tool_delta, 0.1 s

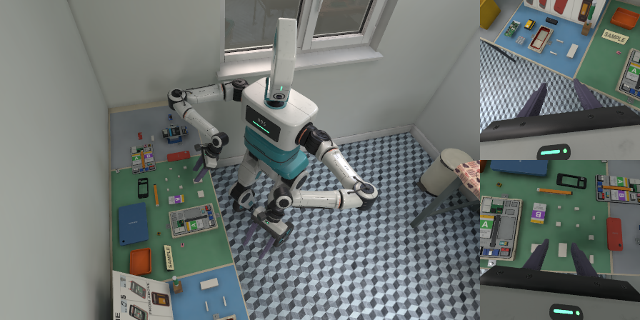R -158 1220 903, -45 89 -9, -20 0 98, 58. L 109 1139 487, -33 87 -38, -75 -1 66, 70. Base. Camera 2122, 4 77 63, 100 -5 0

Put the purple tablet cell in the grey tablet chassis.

R500500500 L500500500500500500500 B500500502
